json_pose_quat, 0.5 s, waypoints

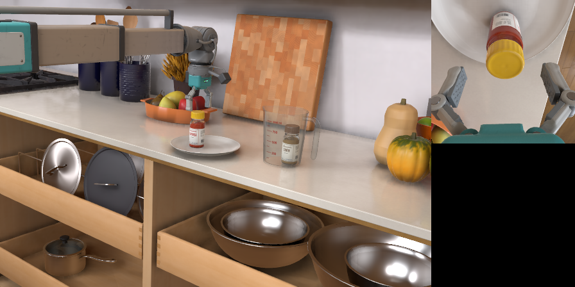R 66 874 116, 0 0 -100, 0 -100 0, 70. Camera 1005 -261 417, -59 77 -26, 78 62 5
{"arm": {"position": [0.066, 0.874, 0.116], "rotation": [0.002, 1.000, -0.001, 0.001], "gripper": 0.070}}

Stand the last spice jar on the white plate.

{"arm": {"position": [0.065, 0.874, 0.170]}}
